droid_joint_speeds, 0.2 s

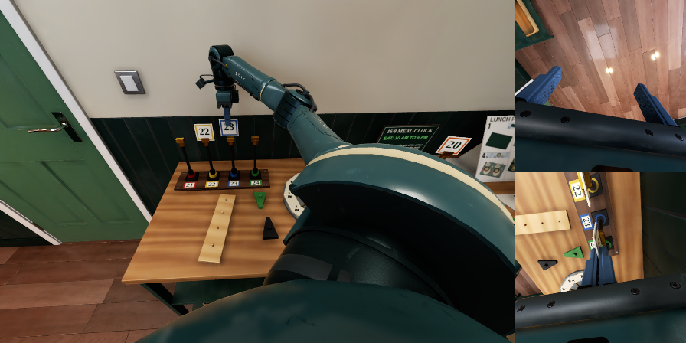R joints 88 51 -63 49 -108 108 -44, 547 -502 287, 1 1 -100, 63 -78 0, 1. L joints -30 79 54 122 94 -115 32, 292 438 285, 0 0 -100, -12 99 0, 110. Torso joints 433. Base. Head -53 40. Camera 81 -68 570, 46 -61 -64, -80 -60 0

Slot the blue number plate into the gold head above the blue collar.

[-0.12, 0.02, 0.00, 0.04, 0.02, -0.10, 0.02, 1.00, 0.00, 0.01, -0.01, -0.01, 0.00, 0.01, 0.00, 0.00, 0.000, 0.000, 0.000, 0.00, 0.00, 0.00]
